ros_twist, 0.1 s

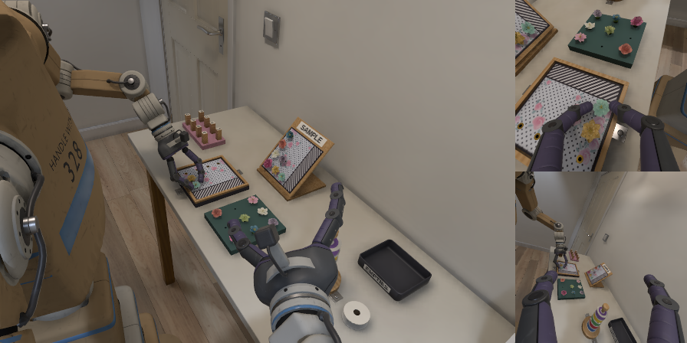R 350 -233 372, 35 93 -7, 86 -29 43, 126, tips 0 -74 146, 0 74 147. L 347 280 36, 36 -53 -77, -83 -56 -1, 24, tips 0 20 146, 0 -20 147. Base. Camera 157 -562 718, 33 73 -60, 92 -38 5

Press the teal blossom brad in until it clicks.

right_twist: {linear: {x: 0.000, y: 0.000, z: 0.000}, angular: {x: 0.00, y: 0.00, z: 0.00}}
right_gripper: {position: 0.126}
right_thumb: {thumb_x: 0.000, thumb_y: 0.000, thumb_z: 0.000}
right_index: {index_x: 0.000, index_y: 0.000, index_z: 0.000}
left_twist: {linear: {x: 0.000, y: 0.000, z: 0.000}, angular: {x: 0.00, y: 0.00, z: 0.00}}
left_gripper: {position: 0.022}
left_thumb: {thumb_x: 0.000, thumb_y: -0.025, thumb_z: 0.000}
left_index: {index_x: 0.000, index_y: 0.026, index_z: -0.006}
cmd_vel: {linear: {x: 0.000, y: 0.000}, angular: {z: 0.00}}
